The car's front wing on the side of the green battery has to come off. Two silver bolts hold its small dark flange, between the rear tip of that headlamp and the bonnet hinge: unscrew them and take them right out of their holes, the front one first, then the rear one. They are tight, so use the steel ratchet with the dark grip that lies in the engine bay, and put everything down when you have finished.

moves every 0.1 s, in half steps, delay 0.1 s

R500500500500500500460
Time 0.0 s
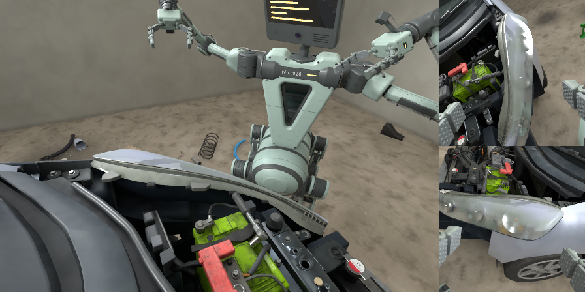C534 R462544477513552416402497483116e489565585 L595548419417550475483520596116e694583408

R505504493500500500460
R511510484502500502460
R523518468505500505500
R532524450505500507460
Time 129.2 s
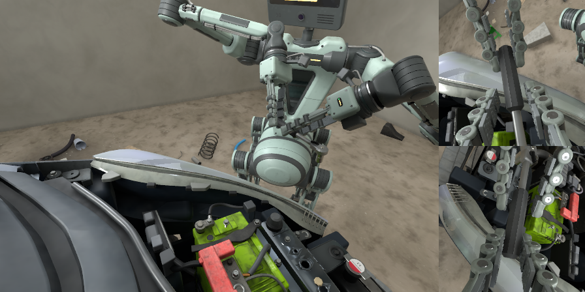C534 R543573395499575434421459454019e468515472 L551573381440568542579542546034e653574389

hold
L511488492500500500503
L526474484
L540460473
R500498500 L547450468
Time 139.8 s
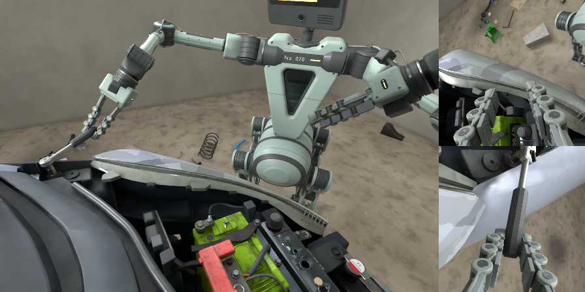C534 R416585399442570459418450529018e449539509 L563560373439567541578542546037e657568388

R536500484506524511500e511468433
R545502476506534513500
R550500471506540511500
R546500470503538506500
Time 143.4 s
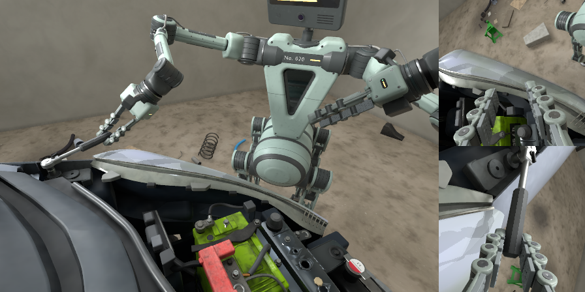C534 R433585387425566498447441561019e461532471 L563560373439568541578542546037e657568388

R542500436496554501500
R531500442496544503500
R520500450498534502500
R510498472498518500500
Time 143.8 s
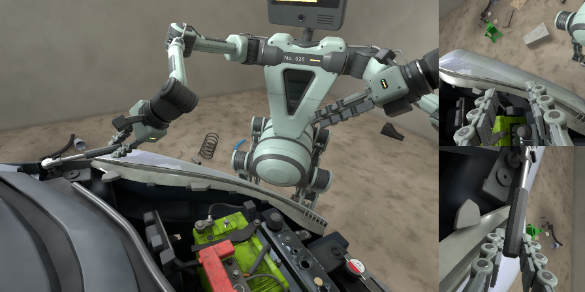C534 R440586376428566524471441576018e482537444 L563560373439568541578542546037e657568388

R495498509498488500500
R484496537498466500500
R470496554500452498500
R459496560500444500500
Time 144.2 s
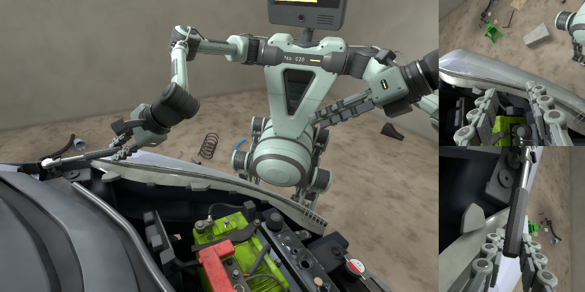C534 R439586379426565515463442573019e470533457 L563560373439567541578542546037e657568388

R450498565500440500500
R432500566502432498500
R418500565502424500500
R421500550502430500500
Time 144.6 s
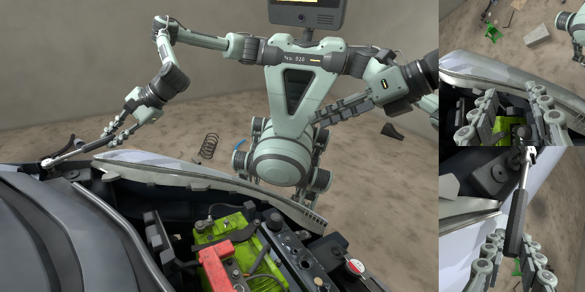C534 R427585393428566477432443546019e451536496 L563560373439567542578542546037e657568388

R436500531502448502500
R483500509500486502500
R531500489500526502500
R565498463504556501500
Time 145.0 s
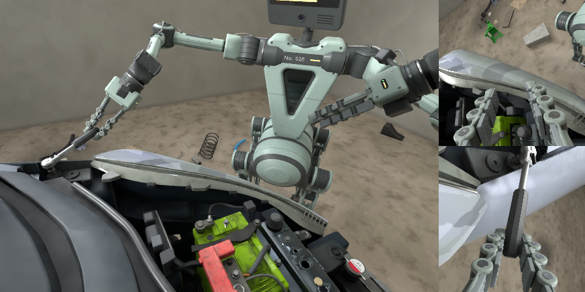C534 R418585398436565459423443528019e450539505 L563560373439567541578542546037e657568388

R580500444502574500500
R574500435500574500500
R559500431498566500500
R548500433498560500500
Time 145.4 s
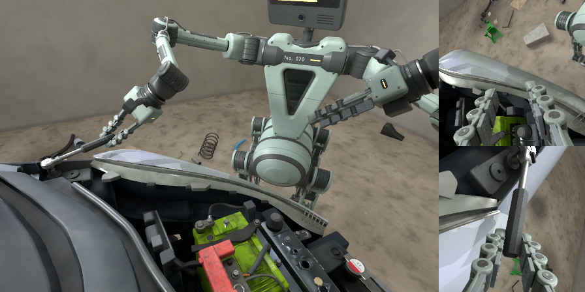C534 R434585387425566499448441562019e464534465 L563560373439568541578542546037e657568388

R534500439496548501500 L500500500
R524500447496538503500
R510500472498520502500
R495500509498488502500
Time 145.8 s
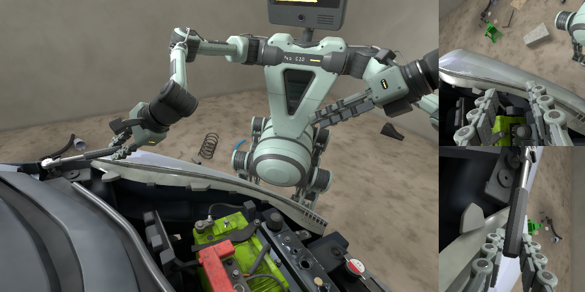C534 R441586374429565527475441577018e482539443 L563561373439567541578542546037e657568388

R482498539498466500500
R467496556500452498500
R456496562500442498500
R444498566500436498500
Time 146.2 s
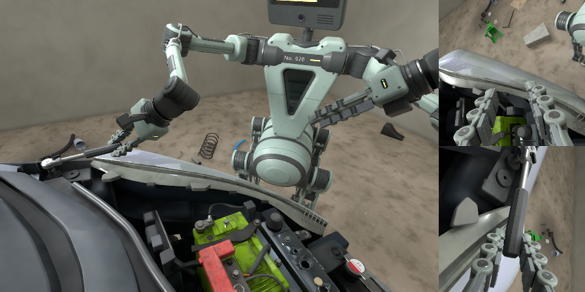C534 R435585385424565499450442564019e462534468 L563560373439567542578542546037e657568388

R428500565502428500500
R417502561502424500500
R422502545502434500500
R443502526502456502500
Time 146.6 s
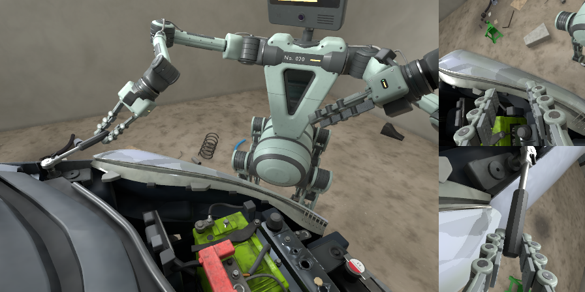C534 R421585397434566463425443533019e449541507 L563560373439567541578542546037e657568388

R492502503504496501500
R540500483504534501500e509464423
R570500460504560501500 L502500498
R580500444502574500500
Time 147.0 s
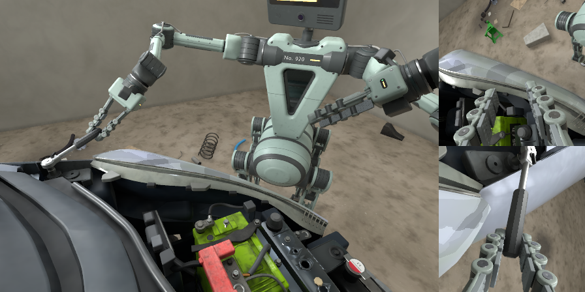C534 R425585395429565473430442541019e451536495 L563560373439568541578542546037e657568388

R570500435500572500500
R556500432498564500500
R544500434498558500500 L498500500
R532500440498550500500
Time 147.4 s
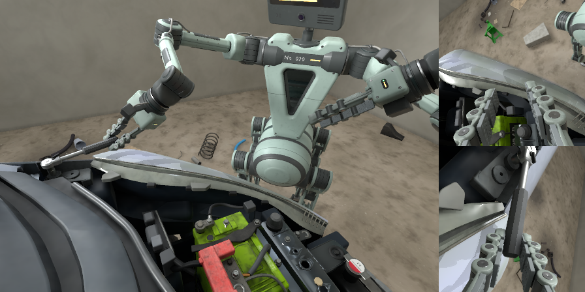C534 R437585383425566508456441568018e470535456 L563560373439568541578542546037e657568388

R522502450498538502500
R514500465496526503500
R502498498496498501500
R489498528498472500500
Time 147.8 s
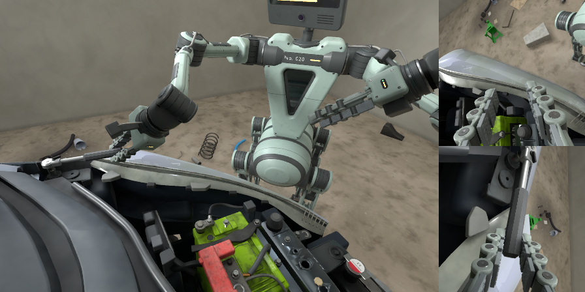C534 R441586374430566528476442578018e482539444 L563560373439567541578542546037e657568388

R476496549500458500500
R465498557500448500500
R456498562502444498500
R442500564502438498500
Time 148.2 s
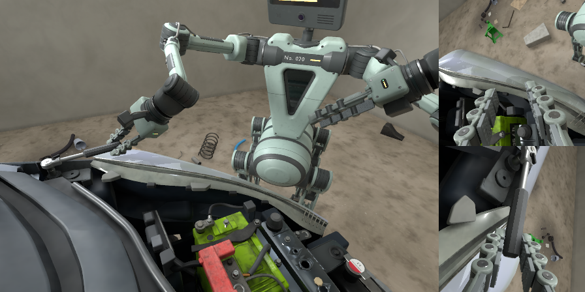C534 R436585384424565501451442565019e461534470 L563560373439567542578542546037e657568388

R424502566502428500500 L500502500
R417502559502426500500
R426502541502438500500
R453502522502462502500
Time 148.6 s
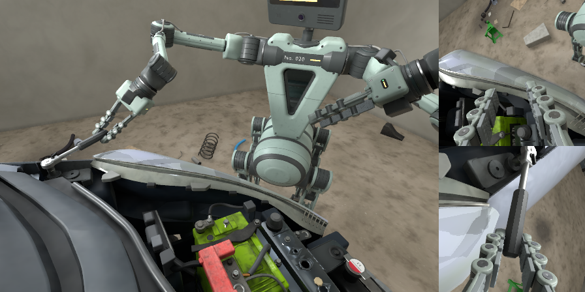C534 R420585398436566461424443531019e449542509 L563560373439567541578542546037e657568388

R502502500503504504500
R547500478504540501500e511460409
R576500455504566499500e532440339 L502500498
R583498441502578500500e558452302
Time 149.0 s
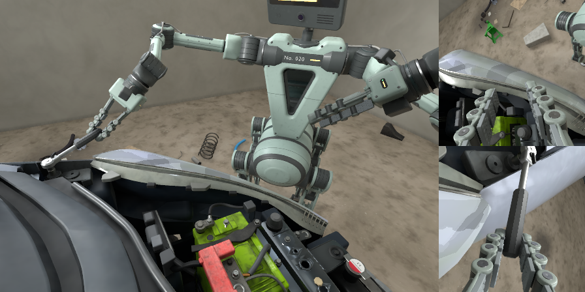C534 R423585396431566469428442538019e452536493 L563560373439567541578542546037e657568388

R570500432500572500500e576478313 L500502498
R554500432498564500500
R542500434496556501500
R531502442496544503500
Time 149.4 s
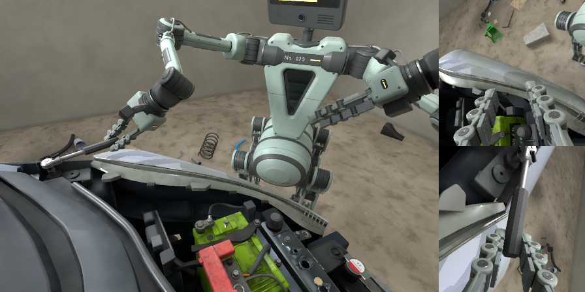C534 R438585380427566516462441572018e472535454 L563560373439568541578542546037e657568388

R520500450496536503500
R509498478496514503500
R494498515498482502500
R481496542498462500500
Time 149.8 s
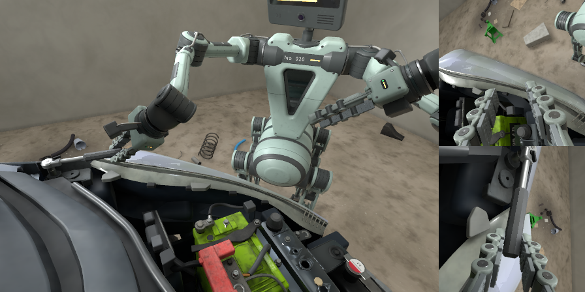C534 R441586375429565526474441577019e479537446 L563561373439567542578542546037e657568388

R467496556498450498500
R456498564500442500500e399492645
R444500566502436500500e411504659
R426502565502428500500
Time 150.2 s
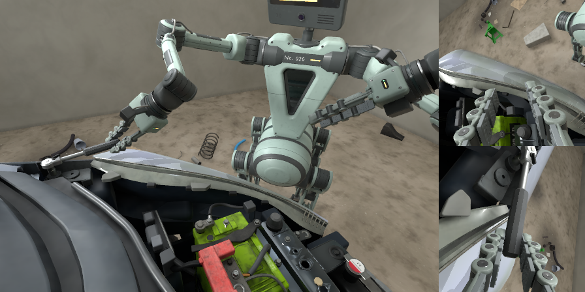C534 R432585389425565489441442557019e457534478 L563560373439567542578542546037e657568388

R413502561502422500500
R420502544502434500500
R441502526502454502500
R492500503502494502500
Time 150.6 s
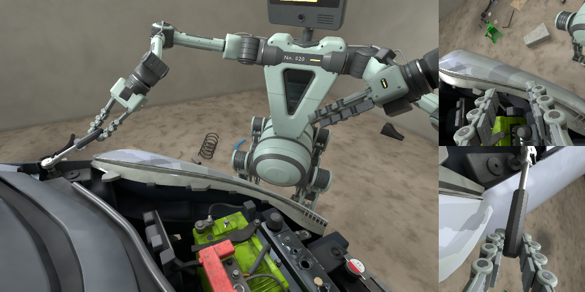C534 R417585399439566456421443524019e449543512 L563560373439567541578542546037e657568388

R540500485502534502500
R572500459504562501500
R584500443502578500500 L502500498
R576500431500576500500
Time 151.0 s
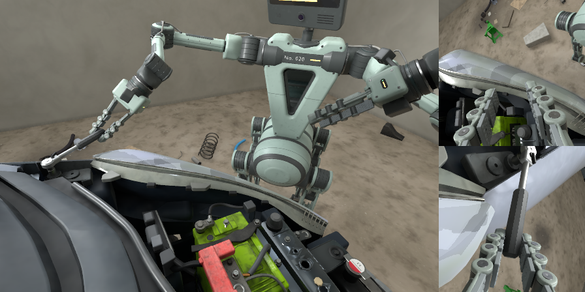C534 R426585394428566477432442545019e454536485 L563560373439567541578542546037e657568388

R559500429498568500500 L500502498
R545500432498560500500
R532500440498548500500
R524500449496538503500
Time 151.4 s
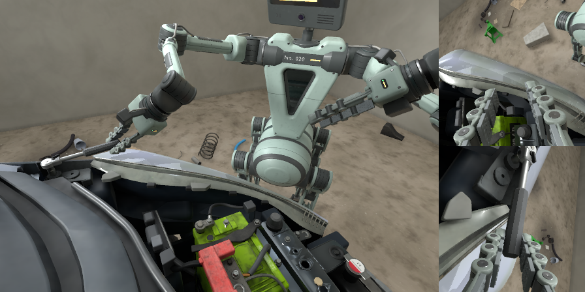C534 R439585378428566520467441574018e475538450 L563560373439568541578542546037e657568388

R509500478496514503500
R493498517498482500500
R479496544498460498500
R463496559498446498500
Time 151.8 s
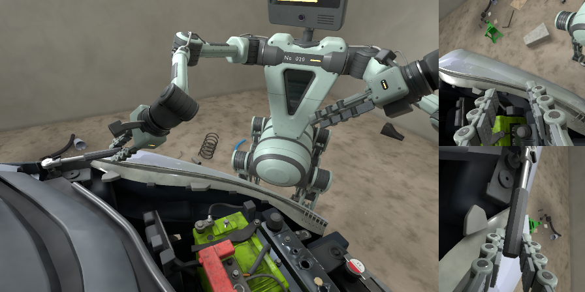C534 R440585378427566518466442574019e471537454 L563560373439567541578542546037e657568388

R452498565500438500500
R440500567502432500500
R421502564502424500500
R412502557502424500500
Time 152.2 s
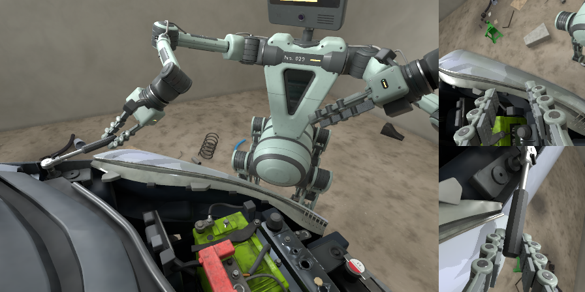C534 R426585394429566474431443544019e451539493 L563560373439567542578542546037e657568388

R421502540502436500500
R443502522502456502500
R473500511503478504500
hold
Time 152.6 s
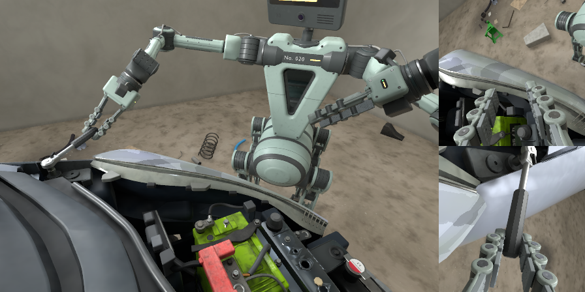C534 R413585400443566451420443517019e449545515 L563560373439567541578542546037e657568388

R500500500
hold
R506500499500506498500
R531500491499524496500
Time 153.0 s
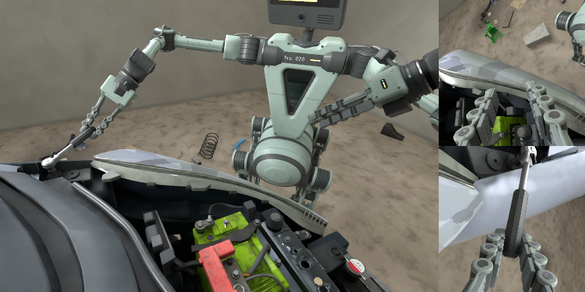C534 R414585400442565451420443518019e449545515 L563560373439567541578542546037e657568388

R559498476499546494500
R578498457499566496500
R585498439500576498500
R574498431500572500500
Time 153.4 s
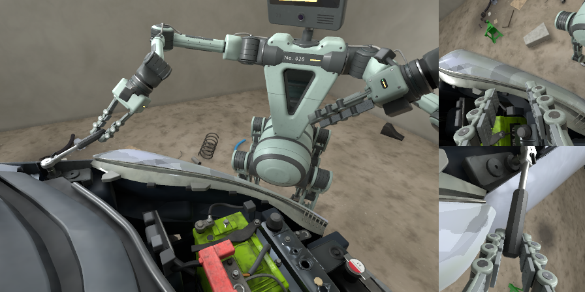C534 R427585393429567477432444548019e454538484 L563560373439568541578542546037e657568388

R557500428498566500500
R545500432498558500500
R532500438498548502500
R523502445496538503500
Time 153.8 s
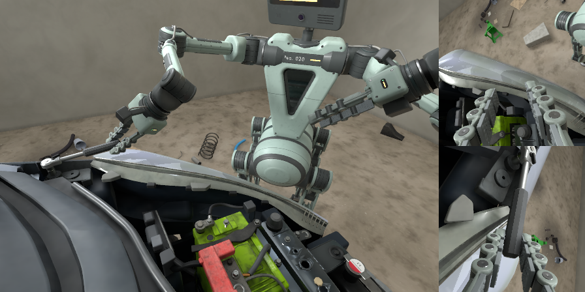C534 R440585377428567519467444576018e474540450 L563560373439568541578542546037e657568388

R512500474
R496498513496482501500
R483496541498460500500
R469496556500448498500
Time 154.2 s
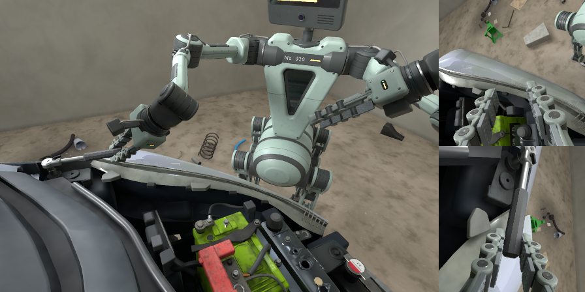C534 R440585377427566517468445577019e471539453 L563560373439567542578542546037e657568388

R458498562500442500500e410474639
R448500565502436500500e423476655
R430502565502428500500e432504676
R415504563502422500500e447532691
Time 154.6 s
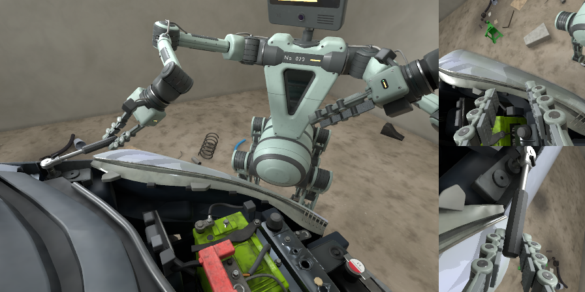C534 R430584390427566482436445554019e453536489 L563560373439567542578542546037e657568388

R417504548502428500500e471544663
R430504532502442502500
R475502510502480502500
R529502491502524502500e504474451
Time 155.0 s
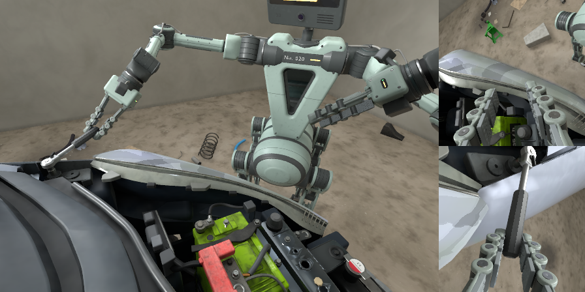C534 R414585400444566451418446520019e449544515 L563560373439567541578542546037e657568388

R569500466504556501500
R585498449504574499500 L502500498
R583500437502578500500
R565500430498570500500
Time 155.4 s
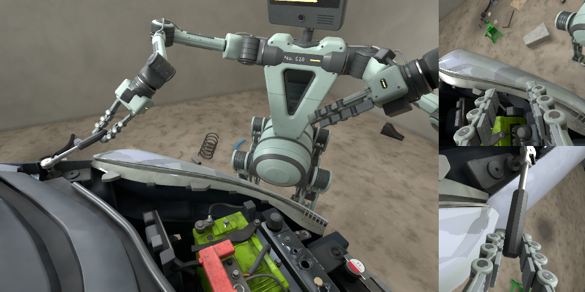C534 R429585392428567482435444552019e456534480 L563560373439568541578542546037e657568388

R553500430496562501500
R540500435496554501500 L498500500
R527500443496542501500
R517500459498528500500
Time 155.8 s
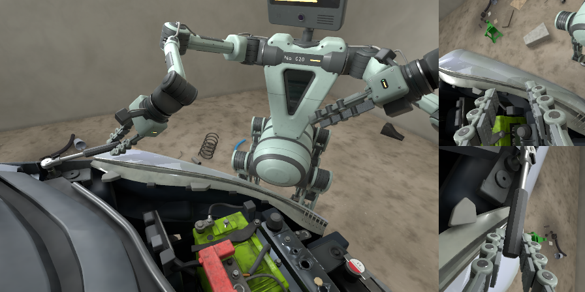C534 R440585376428567520469444577019e477537448 L563560373439568541578542546037e657568388

R502500498498498502500
R487498533498468500500
R471496556498452498500
R458498562500442498500
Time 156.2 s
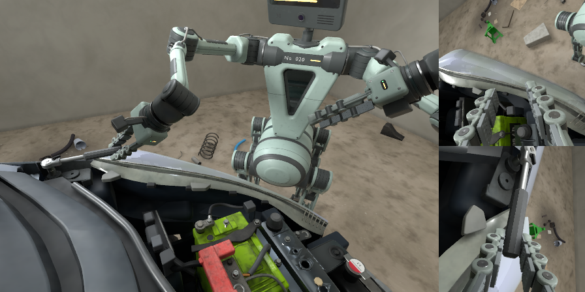C534 R439585379426566511462445574019e468535459 L563560373439567541578542546037e657568388

R448500567502436500500
R432502566502430500500
R415502563502422500500 L500502500
R413502551502424500500
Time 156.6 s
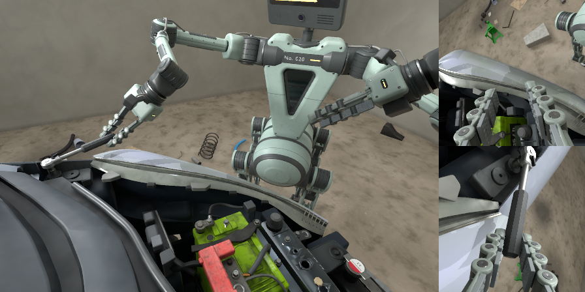C534 R424585395433566467426445540019e450539499 L563560373439567542578542546037e657568388

R424504533502438502500
R464502512
R519500495502516502500
R562500473502550502500e509452395 L502500498
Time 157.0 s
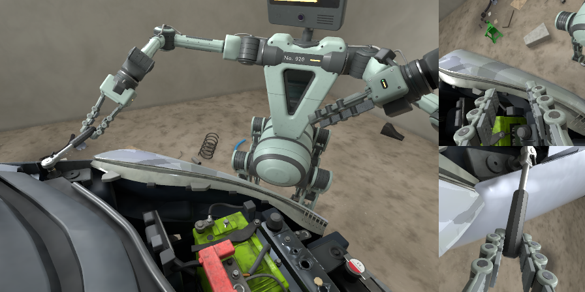C534 R414585399443566451419445520019e449543512 L563560373439567541578542546037e657568388

R585500453502572500500e528436331
R585498439502578498500
R572500431500574500500 L500502498
R557500430498568500500 L498500500
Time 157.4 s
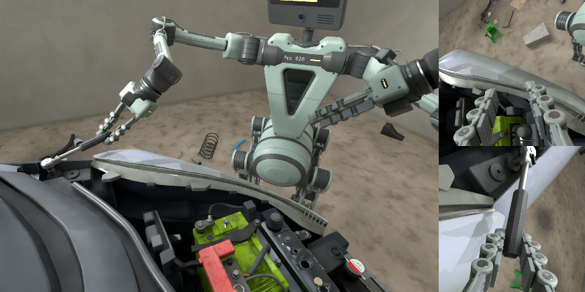C534 R432585389426567489441444558019e460533473 L563560373439568541578542546037e657568388

R543500432496556501500
R531500440496544503500
R519498456496530503500
R502498498498498500500
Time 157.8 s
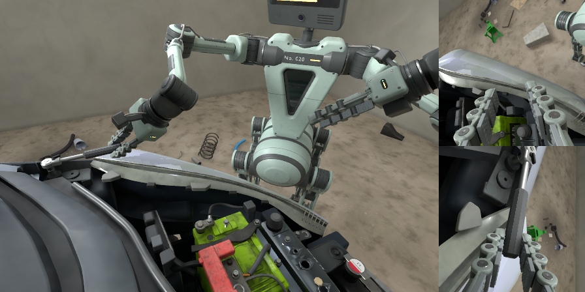C534 R441585375428567521471444577019e480538446 L563560373439568541578542546037e657568388

R486498535498466500500
R467496558498448498500
R454498564500438498500
R443500568500434500500
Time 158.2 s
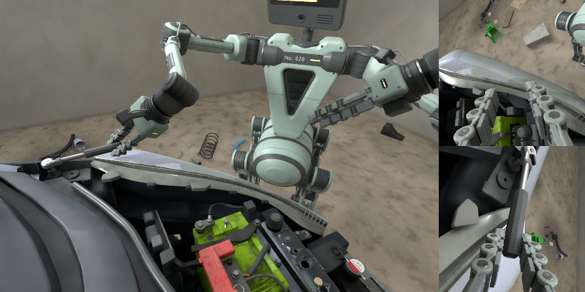C534 R435585385425566496447445565019e461534470 L563560373439567541578542546037e657568388

R426502565502426500500
R411502562504420499500
R415504547502428500500
R430504528500444502500
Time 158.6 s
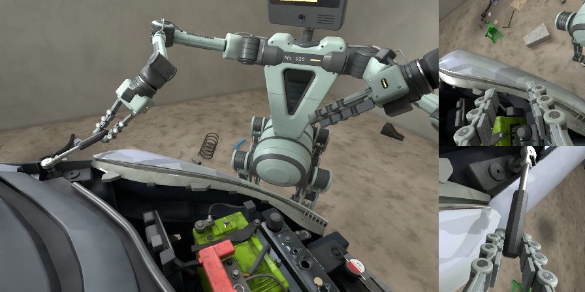C534 R420585398438567459422446530019e449542510 L563560373439567541578542546037e657568388

R477500508500480502500
R533500490502524502500e502476453 L502500498
R572500468502558502500e512446378
R587498449502574500500
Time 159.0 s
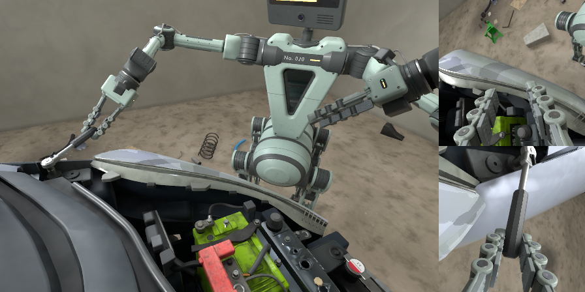C534 R419585398438566458422445529019e450539504 L563560373439567541578542546037e657568388

R583498437502578500500
R566500432500570500500
R553500430498564500500 L498500500
R542500434496556501500
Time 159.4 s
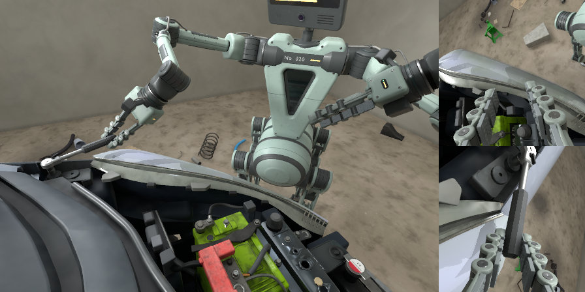C534 R437585383426567505454444569019e466534462 L563560373439568541578542546037e657568388

R529500442496544501500
R520500452496534501500
R510500472496516503500
R497498509498488502500
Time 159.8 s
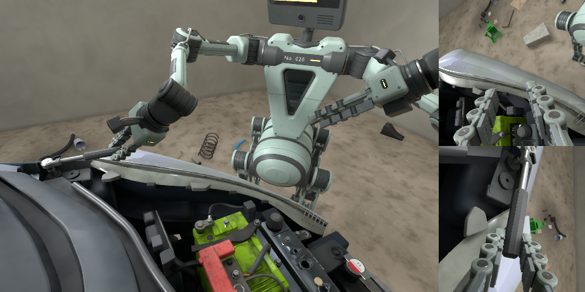C534 R441585373430566526476444580019e483539442 L563560373439567541578542546037e657568388

R486496535498466500500 L500500502
R474496551498454498500
R461498559500444500500
R452500567502438500500
